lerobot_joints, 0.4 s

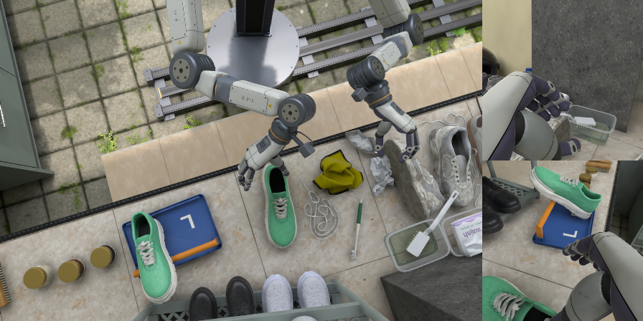R joints 71 -2 -58 74 7 -113 125, 688 0 165, 53 17 -83, 31 -95 1, 96, tips 15 -11 123, 21 104 125, 4 105 125, -12 105 122, -27 100 104. L joints 34 41 -26 121 -14 -86 98, 630 329 202, 82 0 -57, -33 -82 -47, 38, tips 15 -20 125, 21 -73 125, 4 -74 125, -12 -74 121, -27 -76 109. Torso joints 515. Base. Camera 755 -71 1066, -13 1 -99, 1 100 0
{"right_j1.pos": 71.3, "right_j2.pos": -2.0, "right_j3.pos": -57.7, "right_j4.pos": 73.8, "right_j5.pos": 7.1, "right_j6.pos": -112.7, "right_j7.pos": 124.9, "right_grip.pos": 100, "right_thumb_x.pos": 15.5, "right_thumb_y.pos": -11.1, "right_thumb_z.pos": 123.3, "right_index_x.pos": 20.6, "right_index_y.pos": 104.0, "right_index_z.pos": 124.8, "right_middle_x.pos": 3.7, "right_middle_y.pos": 105.0, "right_middle_z.pos": 124.9, "right_ring_x.pos": -12.1, "right_ring_y.pos": 104.8, "right_ring_z.pos": 121.9, "right_little_x.pos": -27.1, "right_little_y.pos": 100.5, "right_little_z.pos": 104.3, "left_j1.pos": 34.1, "left_j2.pos": 41.2, "left_j3.pos": -26.3, "left_j4.pos": 120.6, "left_j5.pos": -13.7, "left_j6.pos": -85.5, "left_j7.pos": 98.4, "left_grip.pos": 40, "left_thumb_x.pos": 14.9, "left_thumb_y.pos": -20.0, "left_thumb_z.pos": 124.6, "left_index_x.pos": 20.9, "left_index_y.pos": -73.4, "left_index_z.pos": 125.3, "left_middle_x.pos": 3.8, "left_middle_y.pos": -73.6, "left_middle_z.pos": 125.2, "left_ring_x.pos": -12.1, "left_ring_y.pos": -73.7, "left_ring_z.pos": 121.4, "left_little_x.pos": -27.0, "left_little_y.pos": -76.0, "left_little_z.pos": 109.5, "t1.pos": 515.5, "forward.pos": 0.0, "left.pos": 0.0, "turn_left.pos": 0.0}

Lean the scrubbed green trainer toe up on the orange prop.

{"right_j1.pos": 74.5, "right_j2.pos": -3.9, "right_j3.pos": -70.3, "right_j4.pos": 67.9, "right_j5.pos": 18.9, "right_j6.pos": -110.0, "right_j7.pos": 135.4, "right_grip.pos": 100, "right_thumb_x.pos": 15.5, "right_thumb_y.pos": -11.1, "right_thumb_z.pos": 123.3, "right_index_x.pos": 20.6, "right_index_y.pos": 104.0, "right_index_z.pos": 124.8, "right_middle_x.pos": 3.7, "right_middle_y.pos": 105.2, "right_middle_z.pos": 124.8, "right_ring_x.pos": -12.1, "right_ring_y.pos": 104.9, "right_ring_z.pos": 121.8, "right_little_x.pos": -27.7, "right_little_y.pos": 103.1, "right_little_z.pos": 103.1, "left_j1.pos": 34.2, "left_j2.pos": 41.3, "left_j3.pos": -26.2, "left_j4.pos": 120.7, "left_j5.pos": -13.5, "left_j6.pos": -85.6, "left_j7.pos": 98.3, "left_grip.pos": 40, "left_thumb_x.pos": 15.1, "left_thumb_y.pos": -19.8, "left_thumb_z.pos": 124.6, "left_index_x.pos": 20.9, "left_index_y.pos": -72.7, "left_index_z.pos": 125.3, "left_middle_x.pos": 3.8, "left_middle_y.pos": -73.6, "left_middle_z.pos": 125.2, "left_ring_x.pos": -12.1, "left_ring_y.pos": -73.7, "left_ring_z.pos": 121.3, "left_little_x.pos": -27.1, "left_little_y.pos": -76.0, "left_little_z.pos": 109.4, "t1.pos": 514.3, "forward.pos": 0.1, "left.pos": -0.2, "turn_left.pos": 0.0}
